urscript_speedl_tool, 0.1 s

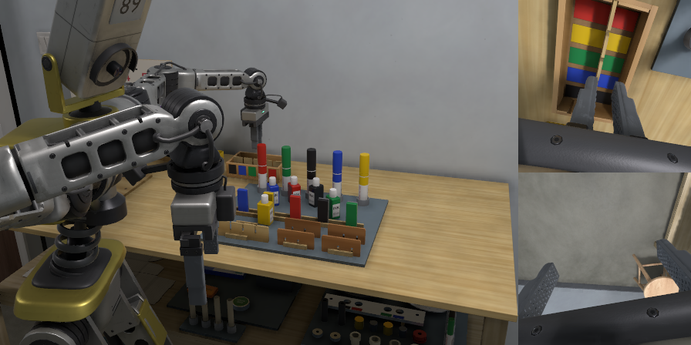R -86 397 629, 0 100 0, 6 0 100, 110. L -28 592 1662, 0 100 0, -37 0 -93, 18. Base. Camera 1524, -1 38 92, 100 4 0

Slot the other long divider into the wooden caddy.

speedl(in_tool([0.000, 0.000, 0.000, 0.00, 0.00, 0.00]), a=5) # right
rq_move(0) # right
speedl(in_tool([0.038, 0.148, -0.161, 0.00, 0.00, 0.00]), a=5) # left
rq_move(203) # left
set_base([0.000, 0.000, 0.00])
